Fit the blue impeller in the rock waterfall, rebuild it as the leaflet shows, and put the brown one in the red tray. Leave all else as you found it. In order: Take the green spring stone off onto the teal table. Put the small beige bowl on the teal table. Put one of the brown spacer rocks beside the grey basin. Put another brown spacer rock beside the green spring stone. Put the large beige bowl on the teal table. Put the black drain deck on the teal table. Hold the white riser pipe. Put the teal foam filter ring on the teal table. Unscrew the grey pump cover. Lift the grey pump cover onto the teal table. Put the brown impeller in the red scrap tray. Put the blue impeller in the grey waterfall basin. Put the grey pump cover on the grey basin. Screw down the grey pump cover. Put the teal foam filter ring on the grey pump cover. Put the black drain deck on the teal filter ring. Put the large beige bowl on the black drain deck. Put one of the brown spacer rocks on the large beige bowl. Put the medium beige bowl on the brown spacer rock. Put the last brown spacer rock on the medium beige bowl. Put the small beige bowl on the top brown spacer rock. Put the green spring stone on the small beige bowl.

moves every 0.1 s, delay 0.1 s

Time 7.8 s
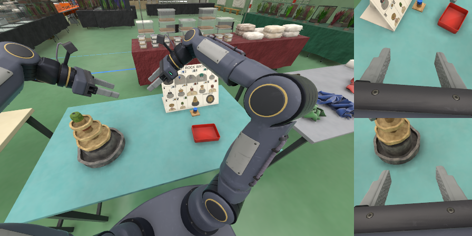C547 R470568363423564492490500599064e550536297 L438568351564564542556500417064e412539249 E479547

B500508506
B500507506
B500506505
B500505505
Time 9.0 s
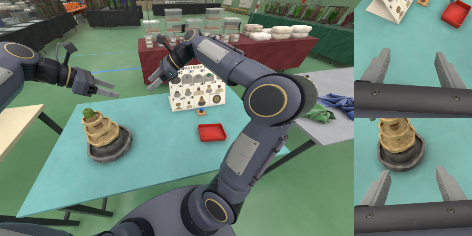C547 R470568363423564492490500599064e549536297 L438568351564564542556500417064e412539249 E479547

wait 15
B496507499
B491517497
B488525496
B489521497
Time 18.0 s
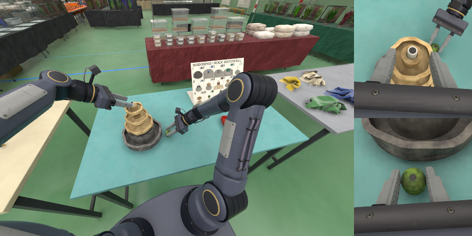C547 R485644356424564489485500599035e548545317 L446586355562564545559499419048e412539251 E479547

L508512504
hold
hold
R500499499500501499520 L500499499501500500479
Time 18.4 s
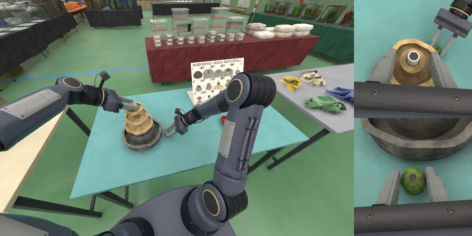C547 R484645356424564489485500599035e548546317 L449592358562564545559499419048e412540254 E479547

hold
R500499499500500500500
hold
hold
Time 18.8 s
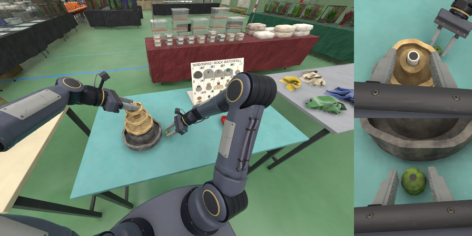C547 R484645356424565489486500599049e548545317 L449592358562564546559500419047e412540254 E479547

hold
R501498500 L500498499
R506491500 L500489499
R511483501 L500478498
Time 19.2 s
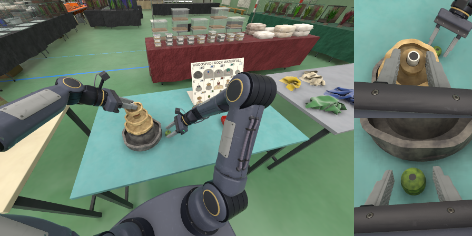C547 R485644356424564489486500599055e548545317 L449591358562564545559500419035e412540254 E479547

R512475501 L500468498
R510470502 L498466498
R501467502 L488470494
R492467502 L475478488500500500500
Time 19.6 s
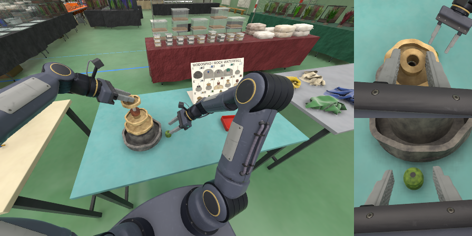C547 R489632357424564489486500599055e551541308 L447578357562564546559500419035e413539251 E479547

R486468501 L461490483
R485468501500500500503 L453499480
R484468501 L450506478
R483468501 L451511478
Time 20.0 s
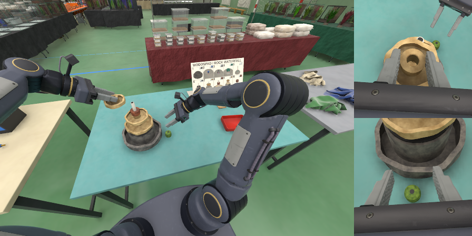C547 R484620358424565489486500599055e552539304 L432576350562564546559500419035e411539247 E479547

R484468501 L458523481
R485468502 L466536484
R485468502 L477546489
R484469501 L486550493
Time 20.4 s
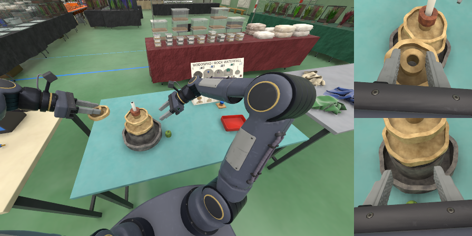C547 R477607359424565489486500599058e552537300 L415588343562564546559500419035e408540244 E479547

R482470500 L489553494
R479472500 L490554494
R475478499 L491553495
R472483498 L491553495
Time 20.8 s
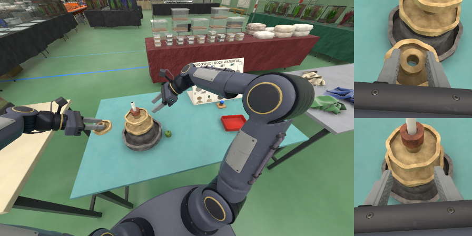C547 R469595359425565489486500599058e550536299 L410610341562564546559500419035e404543247 E479547

R470491496e483500504 L492554496
R471498495 L494552497
R475501496 L498545498
R483500497 L500534499
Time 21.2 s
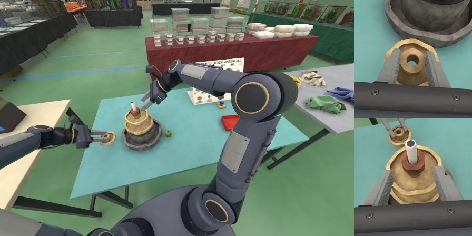C547 R455592358425565489486500599058e543537301 L407635340562564545559500419035e396550255 E479547

R492500498 L501518499
R498499498
L501499499
hold
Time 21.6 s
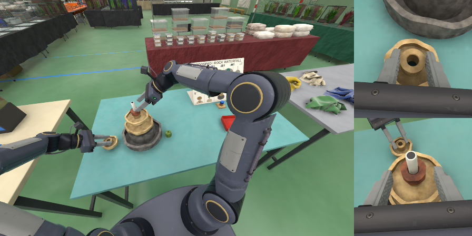C547 R453592357424565489486500599058e542537302 L407640340562564545559500419035e394552257 E479547

hold
hold
R502499500
L501498500
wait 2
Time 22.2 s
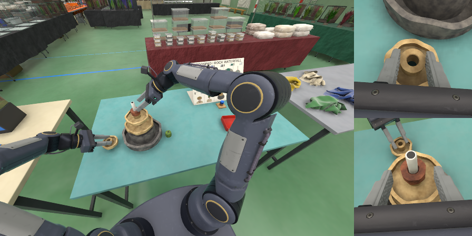C547 R453592357424564489486500599058e542537302 L407640340562564545559500419035e394552257 E479547

hold
R494509498 L501504499
R487519497 L501508499
R484524497 L501511500
R487520497 L501509500
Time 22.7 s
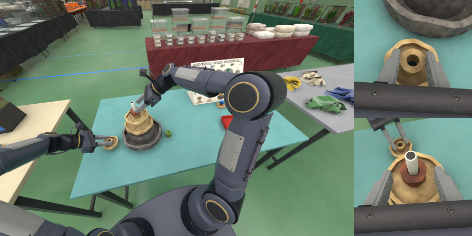C547 R450596357424564489486500599058e540537303 L408642340562564545559500419035e393553257 E479547

R493512498 L501505499
hold
R501499499
R501499499500500500474 L501500499500500501514
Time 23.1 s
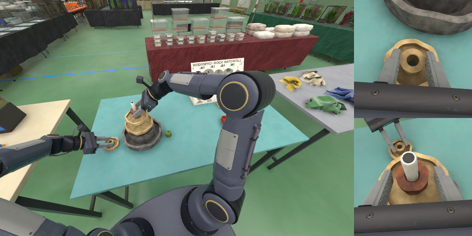C547 R446602357424564489486500599058e538538305 L408644340562564546559500419035e392554258 E479547

L501500499500500501511
L501500499500500500500
hold
hold
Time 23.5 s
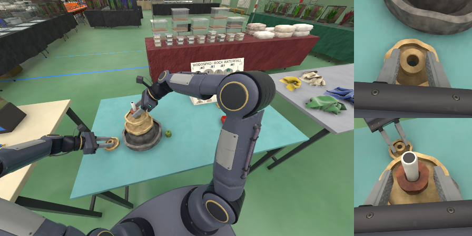C547 R446602356424565489486500599043e538538305 L408644340562564546559500419047e392554258 E479547

hold
R501497499 L500498499
R501490499 L496492497
R501481499 L493485494
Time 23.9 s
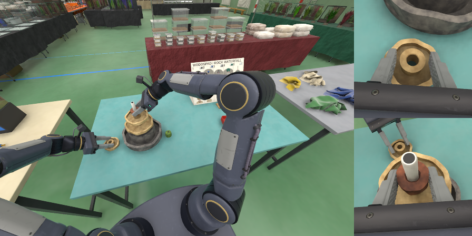C547 R446601356424565489486500599041e538538305 L408644340562564545559500419046e392554258 E479547

R501471499 L492478492
R501464499 L493473492
R501464499 L501471496
R502468500 L510471500500500500503
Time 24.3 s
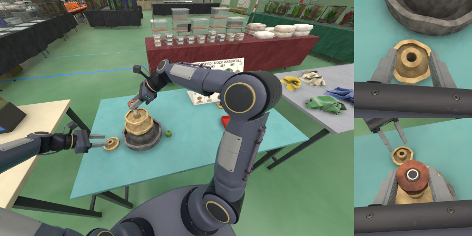C547 R446589356425565489486500599041e539537303 L404635337562564546559500420046e395551254 E479547

R512474506 L517472503
R523480512 L519473504
R534490518 L520474505
R542499522 L520474505
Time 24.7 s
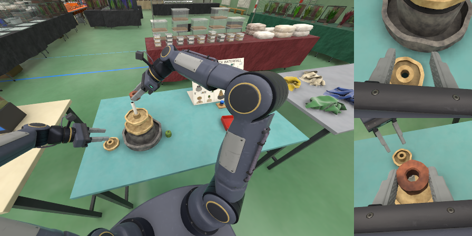C547 R455579361425565489486500599041e542537302 L412622339562564546559500420049e401545249 E479547

R545510523 L519475505
R543518522 L519474504500500500503
R534531517 L520474504
R525541512 L520473505
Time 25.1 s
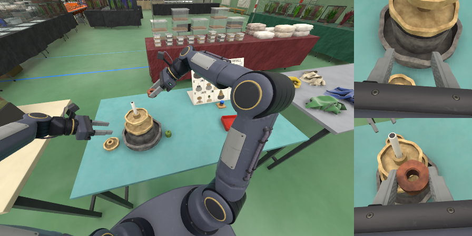C547 R470584370424564489486500599041e545538304 L419613341561564546560500420052e405542247 E479547

R516548508 L520474506
R511550505 L520475506
R508550503 L521478507
R508550503 L523480509500500500503
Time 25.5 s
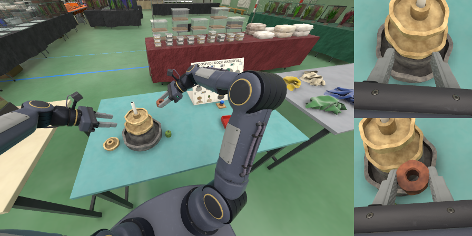C547 R477608373424564489485500599041e545541311 L428601344561564545559500420052e409539244 E479547

R508551503 L525485511
R508550503 L525491513
R507552503 L525496515
R505550502 L522499515
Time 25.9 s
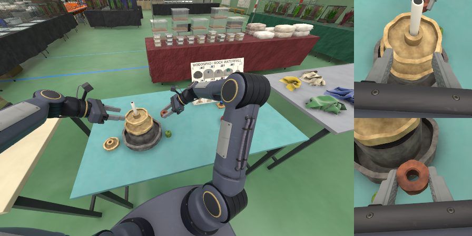C547 R480627375424564489486500599041e544545317 L437597349561565545559500420055e410539246 E479547

R502541500e493515520 L517501511
R501531499e494512515 L512501507
R500517499e496508509 L507500503
L503499501
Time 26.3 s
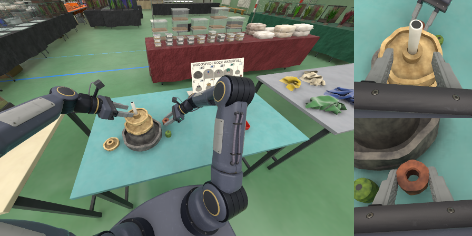C547 R480644375424564489486500599041e542552326 L444598354561565545559500420055e411540251 E479547

hold
hold
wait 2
R500499499 L499500499
hold
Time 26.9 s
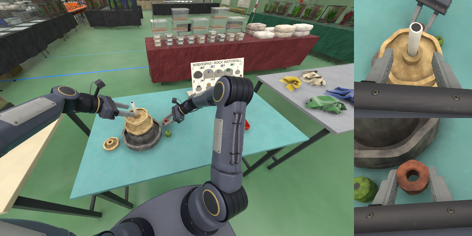C547 R480643375424565489486500599041e542552326 L444598354561564545559500420055e411540251 E479547

hold
hold
R500504499 L506509502
R500508499 L511519506e495505513
R500511499 L514523508
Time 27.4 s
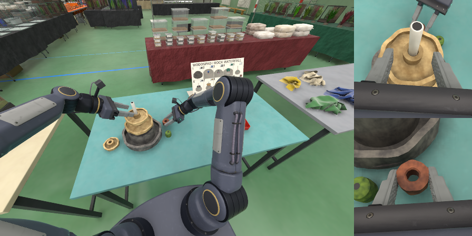C547 R480644375424565489486500599041e542553327 L444599354561564546560500420055e411540252 E479547

R500509499 L511519508
R500506498 L508511504
hold
hold
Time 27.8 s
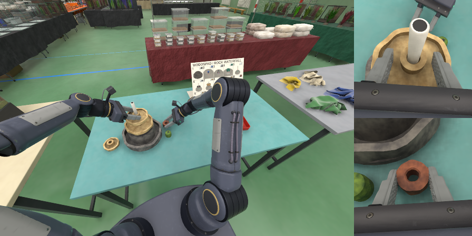C547 R480648375424564489486501599041e541555329 L449607357562565545559500419055e410542257 E479547

R500499500501500500518 L499499499500500500472
R500499500
hold
hold
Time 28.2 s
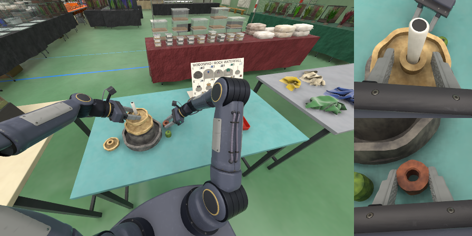C547 R480648375424565489486500599041e541554329 L449607357562565545559500419038e410542257 E479547

hold
hold
R501498499 L500497499
R505493500 L500487499
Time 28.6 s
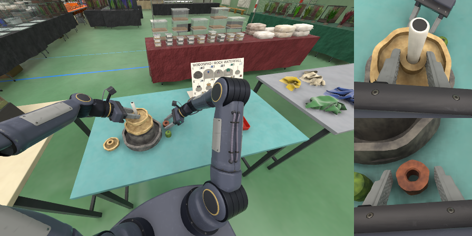C547 R480648375424565489486500599059e541554329 L449607358562565545559500420036e410542257 E479547

R509487500 L500473499
R511480500 L501459499
R511477499 L501451499
R506474496 L500451498
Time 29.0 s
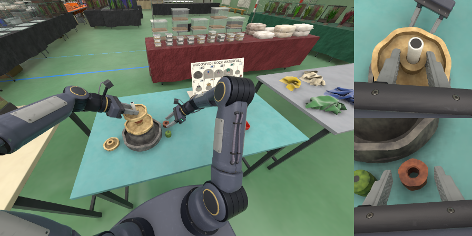C547 R484642375424565489486500599059e544551325 L449595358561565545559500420036e412540254 E479547

R500473492 L498456499
R493474489 L487467503
R489475489 L473478507
R487476488 L459490510
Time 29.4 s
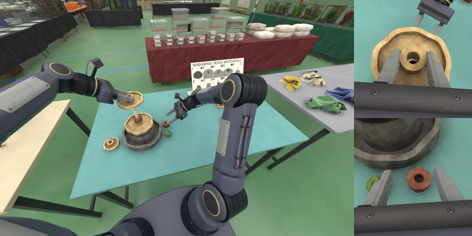C547 R484633373424565489486499599059e545547319 L447579358561565545559500420036e413539253 E479547

R487476488 L450498512
R487476488 L447505512
R487476488 L447510513501500500500
R488475488 L453521511
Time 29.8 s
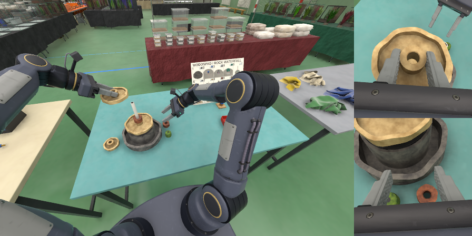C547 R478623368424565489486500599059e546542312 L427578363562565545559500419036e409544260 E479547

R488476488 L462533509
R487477487 L473544506
R485478488 L482550504
R482479488 L488554502
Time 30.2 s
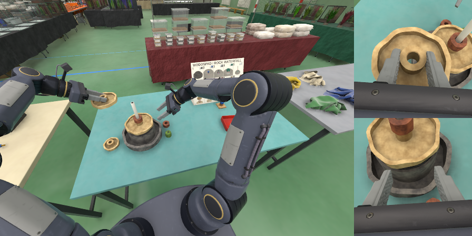C547 R473613363425565489486500599059e547539306 L411591367562564545559500419036e402551267 E479547

R479482489 L489556502
R476488491 L489553502
R474493493 L489554502
R475498495 L492554501
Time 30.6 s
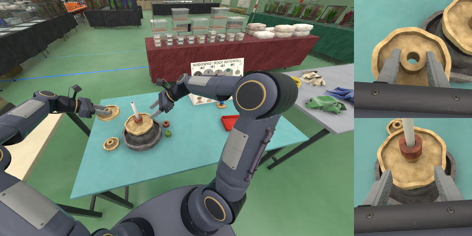C547 R464606359425565489486500599059e546538303 L405615369562564545559500419036e397557271 E479547

R478500495 L494553500
R483500496500500501500 L497544500
R488500497 L500533499
R494500499 L501518499
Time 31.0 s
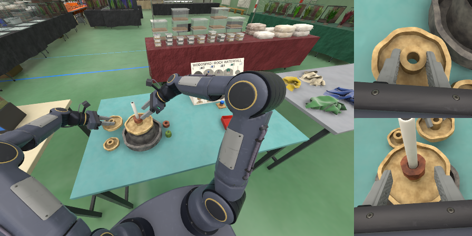C547 R454606357424565489485500599059e542538305 L403637369562564546559500419036e392566276 E479547

hold
R501499499 L501499499
hold
hold
hold
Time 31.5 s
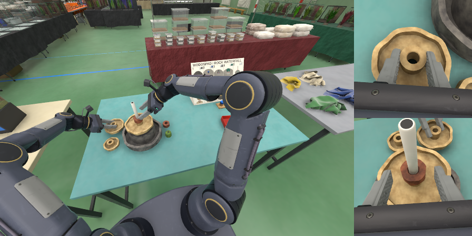C547 R453606357424564489485500599059e541538305 L403642369562564546559500419036e391568277 E479547

L501498500
R502500499 L501497500
hold
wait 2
R494509498 L501504499
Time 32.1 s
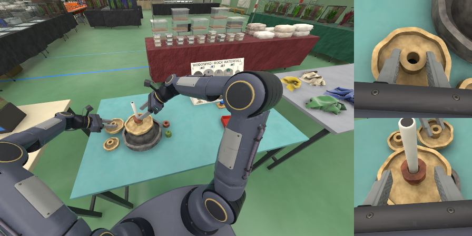C547 R453606357424564489485500599059e541538305 L403641369562564546559500419036e391568277 E479547

R487518498 L501509499
R484522497 L500511499
R486519497 L500509499
R493511497 L501505499
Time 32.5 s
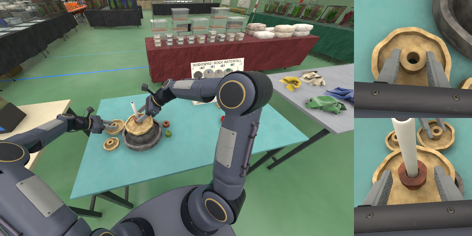C547 R448613356424564489485500599059e537540309 L403645369562564545559500419036e390570278 E479547

R498504499 L501501499
hold
R501499500500500500473 L500499499500500500519
R501499499
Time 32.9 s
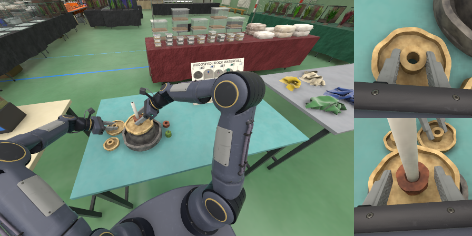C547 R446615356424564489485500599059e536541310 L403646369562564545559500419036e390570278 E479547

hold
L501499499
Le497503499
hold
